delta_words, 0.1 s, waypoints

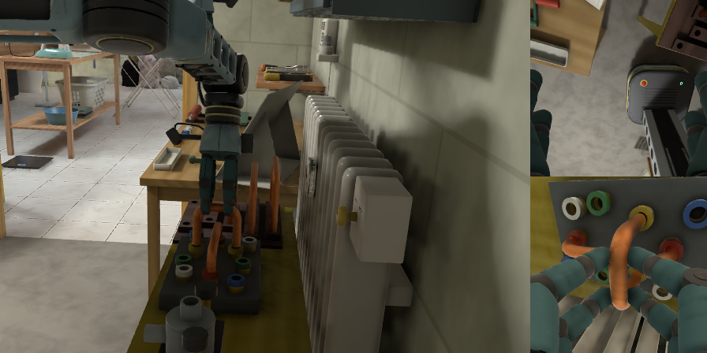R -61 300 789, 0 94 -35, 1 35 94, 9, tips 19 -12 130, 19 13 130, -19 14 130, -19 -12 130. L -154 81 1227, 0 100 0, 28 0 -96, 112, tips 19 66 131, 19 -66 131, -19 -66 131, -19 66 131. Base. Camera 1119, 2 30 96, 100 -6 0

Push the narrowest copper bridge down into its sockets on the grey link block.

R down 5 close 9t500507497i500485493m500486494r500513494 L right 0 tipaway 0 B500500500
